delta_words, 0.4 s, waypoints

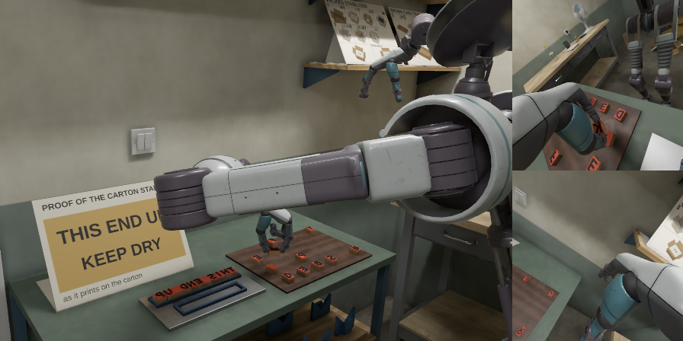R 443 132 1559, 0 100 0, -66 0 75, 119, tips 21 -14 152, 30 130 154, 6 130 155. L 80 584 1252, -1 100 0, -99 -1 -12, 14, tips 22 -34 153, 23 -83 154, 9 -54 81. Base. Camera 1500, 1 26 96, 100 -4 0

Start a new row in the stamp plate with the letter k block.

R right 0 tipaway 0 L left 34 up 6 near 34 ccw 37 close 14t501491499i501510498m500499498 B500500500
